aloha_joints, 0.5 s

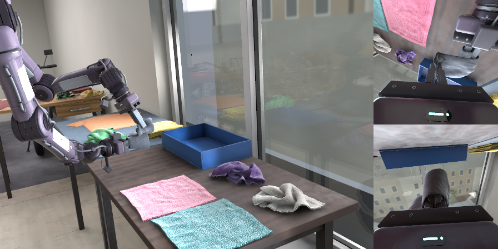R joints 8 -4 -63 51 54 16 29, 519 59 129, 98 20 1, -20 98 0, 5. L joints 29 14 -42 92 -63 -64 122, 517 -16 203, 40 -22 -89, -18 93 -31, 5. Torso joints 907. Base. Camera 49 -1334 544, 43 87 -25, 88 -46 -8
[0.512, 0.242, -0.736, 1.606, -1.091, -1.117, 2.130, 0.05, 0.138, -0.073, -1.097, 0.884, 0.950, 0.284, 0.502, 0.05, 0.907, 0.000, 0.000, 0.000]

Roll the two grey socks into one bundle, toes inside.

[0.805, 0.382, -1.106, 1.606, -1.091, -0.871, 2.475, 0.00, 0.140, -0.076, -1.097, 0.877, 0.950, 0.286, 0.500, 0.00, 0.908, 0.000, 0.000, 0.000]
